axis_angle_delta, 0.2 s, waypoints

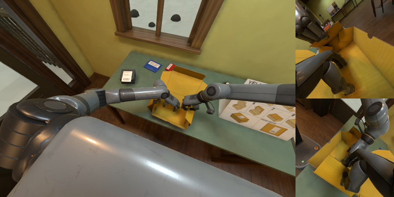R 441 -128 115, -2 -28 -96, 8 96 -28, 0, tips 17 33 107, 24 50 110, 6 45 63, -13 42 57. L 459 -19 18, 1 -1 -100, 0 100 -1, 63, tips 18 -4 123, 27 -82 124, 6 -84 124, -16 -87 121. Base. Head 21 60. Camera 107 25 697, 47 18 -87, 36 -93 0

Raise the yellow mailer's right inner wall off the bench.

right position: 0.2 3.1 -1.2; rotation: -0.67 0.62 0.41 1.2; thumb: 0.4 2.3 -1.3; index: -0.2 -2.1 -2.0; middle: 0.0 0.0 0.1; ring: 0.0 0.1 -0.1
left position: -0.1 0.3 -1.9; rotation: -0.83 0.53 -0.19 0.7; gripper: 6.2; thumb: -0.2 -0.5 0.1; index: 0.0 -0.4 0.0; middle: 0.0 -0.2 0.1; ring: 0.0 0.0 0.0
base: 0.0 0.0 0.0
